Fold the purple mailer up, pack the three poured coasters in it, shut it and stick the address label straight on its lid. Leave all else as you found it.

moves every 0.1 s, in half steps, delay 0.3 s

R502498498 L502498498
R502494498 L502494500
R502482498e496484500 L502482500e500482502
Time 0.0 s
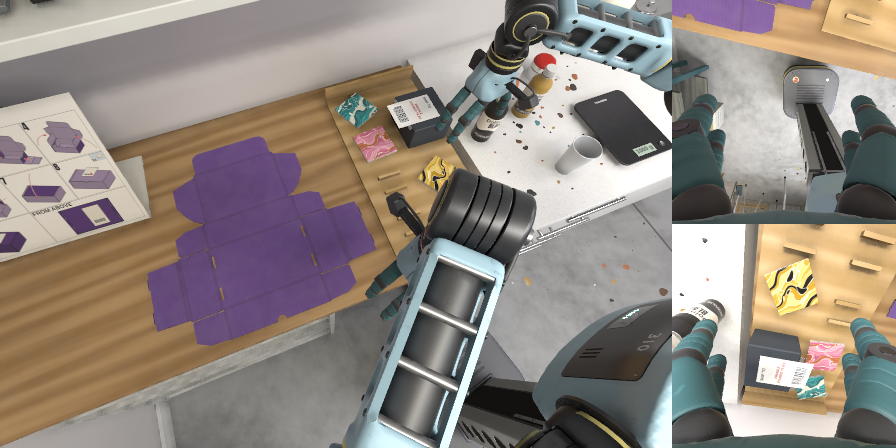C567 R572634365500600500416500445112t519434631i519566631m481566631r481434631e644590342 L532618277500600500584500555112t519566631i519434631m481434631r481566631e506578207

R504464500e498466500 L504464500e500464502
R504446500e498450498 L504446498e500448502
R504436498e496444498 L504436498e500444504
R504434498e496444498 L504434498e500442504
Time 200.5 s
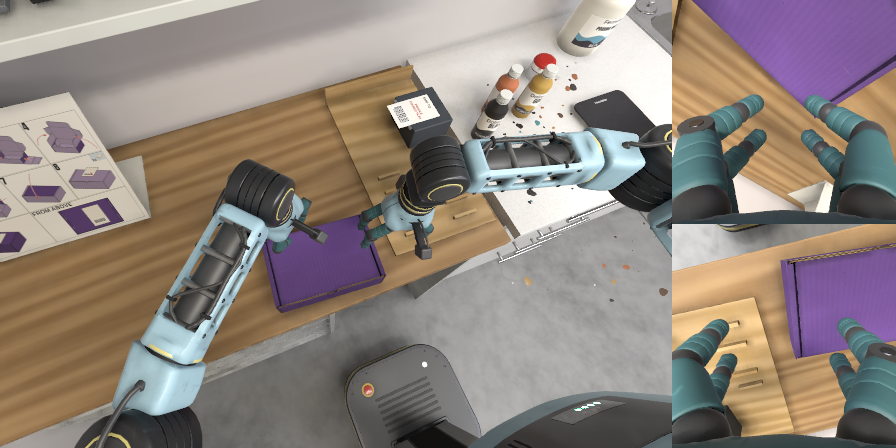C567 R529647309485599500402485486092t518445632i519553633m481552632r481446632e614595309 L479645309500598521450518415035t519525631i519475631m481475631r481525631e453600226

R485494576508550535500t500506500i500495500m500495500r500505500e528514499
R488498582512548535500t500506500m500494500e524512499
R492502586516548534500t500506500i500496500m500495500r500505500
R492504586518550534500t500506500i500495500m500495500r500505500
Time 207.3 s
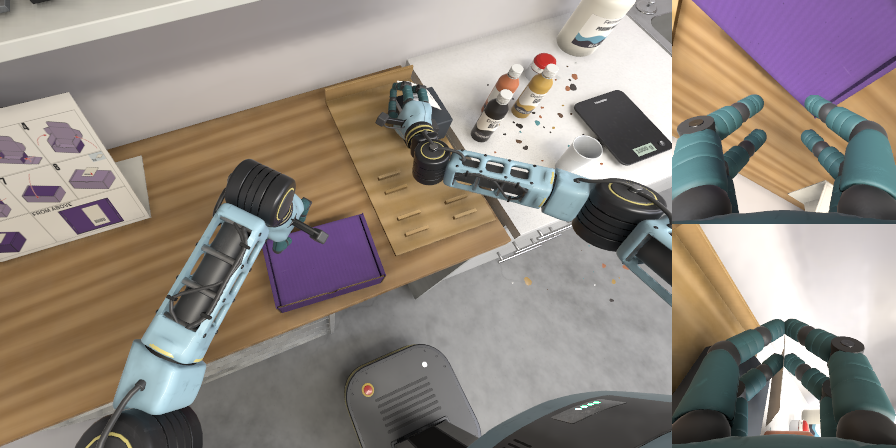C567 R540644392486517598528406520000t518494631i519507631m481506631r481493631e615618303 L479645310500598521450518415035t519525631i519475631m481475631r481525631e453600226

R490498463498484502500t500502499
R473496423496464504500e565498504
R461494388495448507500i500496498
R455492372495440509500
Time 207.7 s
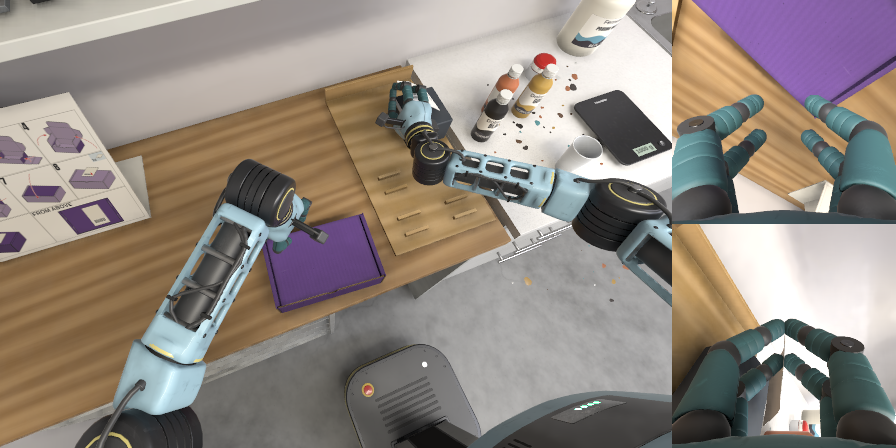C567 R540644392485517597528406520000t518494631i519507631m481506631r481493631e615618303 L479645310500598521450518415035t519525631i519475631m481475631r481525631e453600226

R452494369495436509500
R450494369495436509500e566494494
R449494371495436509500e556492493
R448496369495434509500e544492495
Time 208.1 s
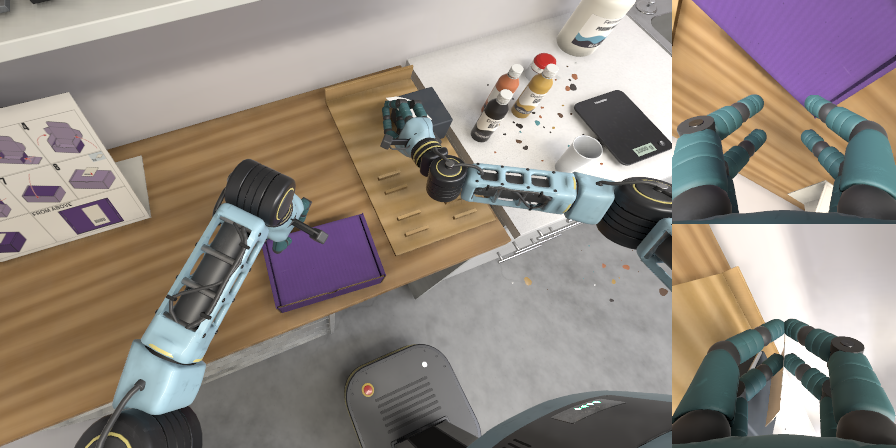C567 R534643376462518591524407529000t518494631i519507631m481506631r481493631e627618303 L479645309500598521450518415035t519525631i519475631m481475631r481525631e453600226

R448494369495434509500
R448496369495434509500 L502498498500498500500t500497500i500503500m500503500r500497500
R448494369493434509500 L491496493498484498500t500496499i500505499m500506499r500495499
R446496369493434509500 L480492486494464497500t500497500i500502500m500503500r500497500
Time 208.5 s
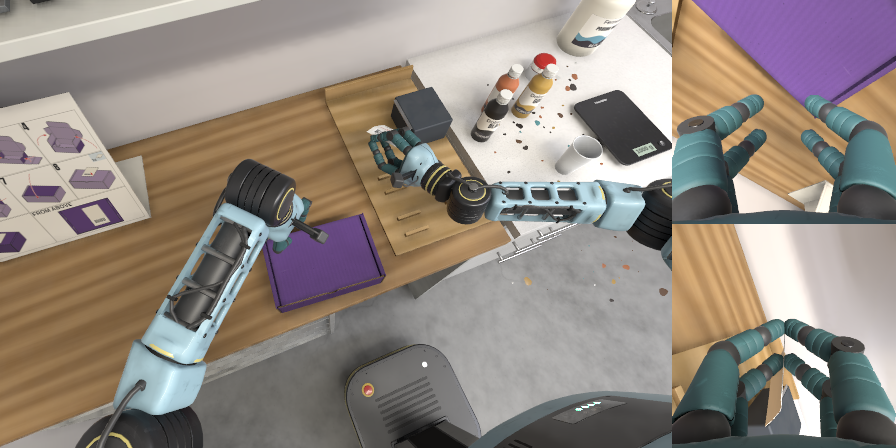C567 R525642354431518570516410539000t518494631i519507631m481506631r481493631e637618302 L479645310500598521450518415035t519525631i519475631m481475631r481525631e453600226

R449496375495438509500 L470490481489448495500t500498500i500502500
R449498379495442507500 L467490480487440493500t500494499i500509498m500509498r500491498
R455504389495452505500 L465490480485438494500t500498500i500502500m500502500r500498500
R458510396496462504500 L467490480487438493500t500495500i500504500m500505500r500495500
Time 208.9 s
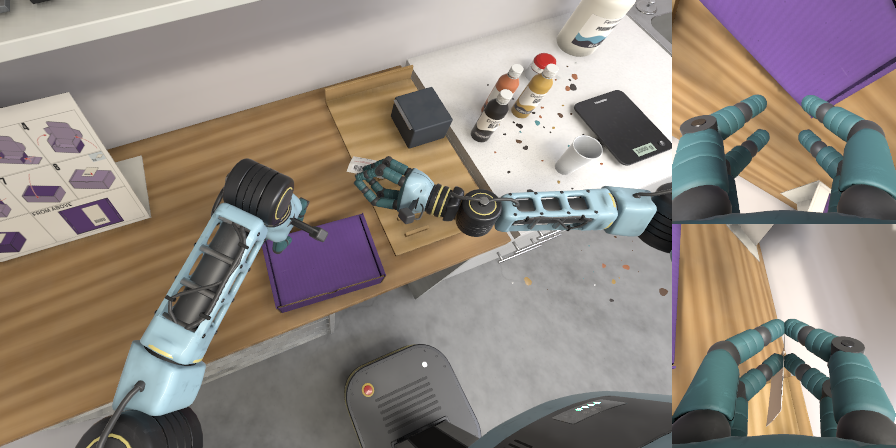C567 R516642332410516539504412547000t518494631i519507631m481506631r481493631e641618301 L477644309499598520457518411028t519522631i519478631m481479631r481522631e453600226

R460514404496470502500 L482492488487442493500t500496501i500502501m500503501r500497501
R461516408496474502500 L504494498489448495500i500503501
R463516410496476500500 L538500512492458497500t500495500i500504500m500505500r500496500
R466516413496476500500 L569506524494468497500t500494500i500504500m500505500r500495500e530500553
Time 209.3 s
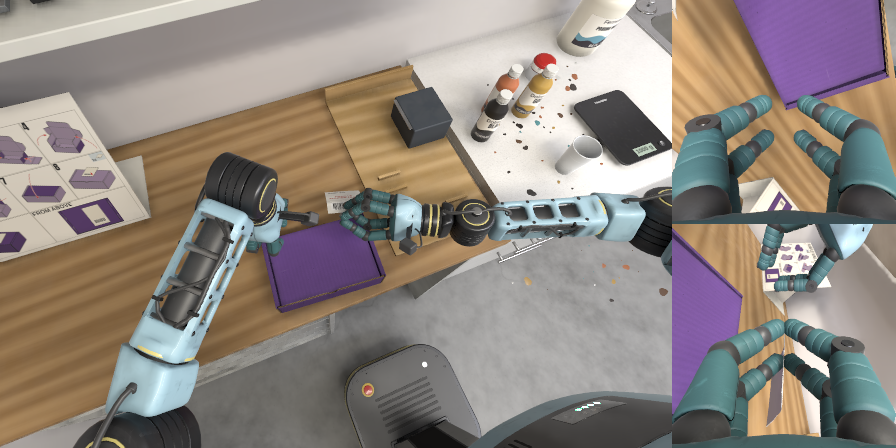C567 R508642312402514512493413549000t518494631i519507631m481506631r481493631e638621301 L472643305498599511492511401021t519519631i519482630m481483631r481518631e453599226

R474510435498482500500 L591508534494474499500i500505500r500495500
R487506461i500497498 L599510539496478498500m500503500
Rt500501498 L578508529498484498500t500497499i500504499m500505499r500496499
L544504515500490498500t500500499i500502500m500501500r500499500
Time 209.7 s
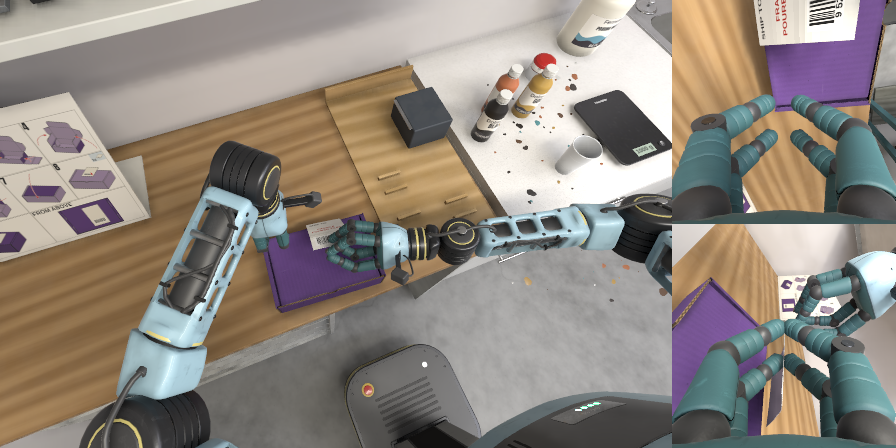C567 R501645296401513497487414549000t518494631i519507631m481506631r481493631e632625300 L475643307498600505519506402011t519513631i519485631m481487631r481513631e456600231

Rt500501499 Lt500501500
L504498498t500501500
Rt500502500i500497499
hold
